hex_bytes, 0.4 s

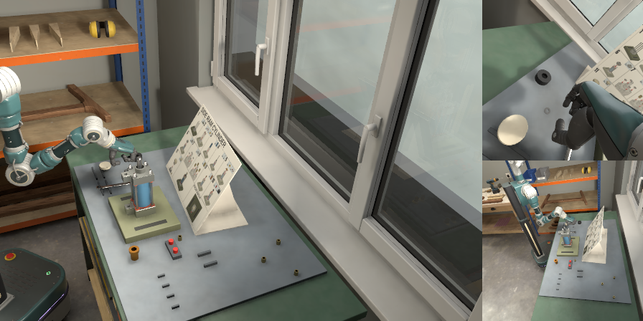R -388 1081 1545, 1 100 0, 82 -1 57, 14, tips 18 26 106, 18 68 108, 6 44 74, -10 40 66, -21 39 59. Base. Camera 1920, 3 56 83, 100 -6 0

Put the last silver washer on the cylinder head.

8AD833946809800565DA3800800800800800800800800800800800800800800800800800800
